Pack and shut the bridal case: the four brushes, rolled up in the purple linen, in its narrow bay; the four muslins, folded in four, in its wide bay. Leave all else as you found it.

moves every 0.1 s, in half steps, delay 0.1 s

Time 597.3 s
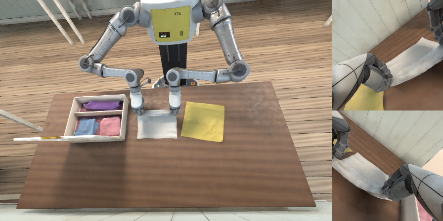C564 R442735365500600494502494400000t518549632i525558635m507560635r489554631e361697431 L490738365500600493497507600000t518452632i525438635m506439634r489443631e579688396

Rt501514494 Lt501488495
R502502502500500500500t501514494 Lt501488495
Rt501514494 Lt501488495
Rt501514494 Lt501488495
Rt501514494 Lt501488495
Rt501514494 Lt501488495
Rt501514494 Lt501488495
Rt501514494 Lt501488495
Rt501514494 Lt501488495
Rt501514494 Lt501488495
Rt501514494 Lt501488495
Rt501514494 Lt501488495
Rt501514494 Lt501488495
Rt501514494 Lt501488495
Rt501514494 Lt501488495
Rt501514494 Lt501488495
Rt501514494 Lt501488495
R500500498t501514494 L500500500t501488495
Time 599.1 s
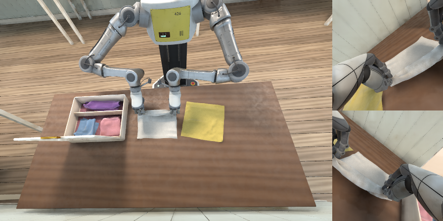C564 R442736366500600493502493400000t518549632i525558635m507560635r489554631e361697432 L490739365500600493497507600000t518452632i525438635m506439634r489443631e579689396

R501500496t501514494 L501500496t501488495
R501498490502500500500t501514494 L501498492t501488495
R502496486t501514494 L502496488502500500500t501488495
R501496480502500500500t501514494e502486482 L502496482t501488495
R501496476504500499500t501514494 L503496478502500500500t501488495
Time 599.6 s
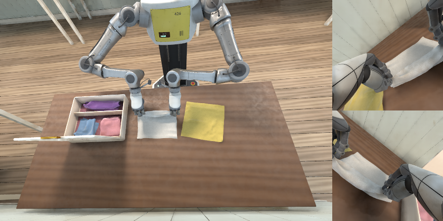C564 R442735362500600494502494400000t518549632i525558635m507560635r489554631e361696429 L490738362500600494497506600000t518452632i525438635m506439634r489443631e579687395

R502496474504500499500t501514494 L503496478504502501500t501488495
R502498474502500500500t501514494 L501496478504502501500t501488495
R502500474502500500500t501514494 L503498476t501488495
R502504474504500501500t501514494 L503502476502500500500t501488495e499488496
R502508474t501514494 L503506476t501488495e497488495
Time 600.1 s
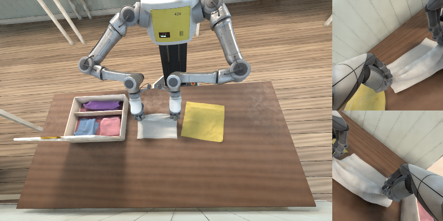C564 R442735354500600499502499400000t518549632i525558635m507560635r489554631e364694424 L491737356500600498498502600000t518452632i525438635m506439634r489443631e579685394

R501510476502500500500t501514494 L501508476502500500500t501488495
R501512476t501514494 L501510478502500500500t501488495
R501514478500500500500t501514494 L503510480502500500500t501488495
R503516478t501514494 L503512480t501488495
R503516478502500500500t501514494 L501514482502500500500t501488495
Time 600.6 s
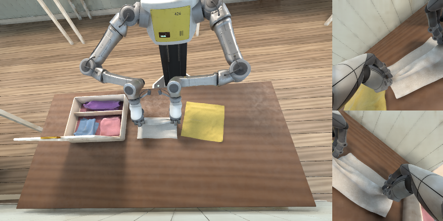C564 R442738347500600500502500400000t518549632i525558635m507560635r489554631e367695422 L491740349500600500498500600000t518452632i525438635m506439634r489443631e578684394

R501516480t501514494 L501514482t501488495
R501516480t501514494 L503514480t501488495
R503518480t501514494 L502516482t501488495
R502518482500500500500t501514494 L502516482500500500500t501488495
R502520482t501514494 L502518482t501488495
